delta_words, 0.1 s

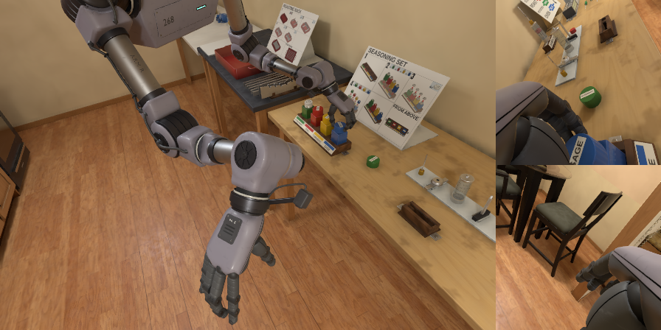R -57 485 257, 8 99 -11, -63 -3 -78, 96, tips 15 -12 123, 26 105 124, 5 106 125, -16 106 122, -40 102 103. L 280 702 1011, 0 100 0, -74 0 67, 37, tips 16 -19 124, 23 -71 125, 5 -71 125, -12 -41 57, -27 -39 53. Base. Camera 809, -8 64 76, 99 13 0

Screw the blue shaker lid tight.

R right 0 tipaway 0 L right 1 down 1 cw 28 close 15t502471492i499515496m500515495r500500500l500499498
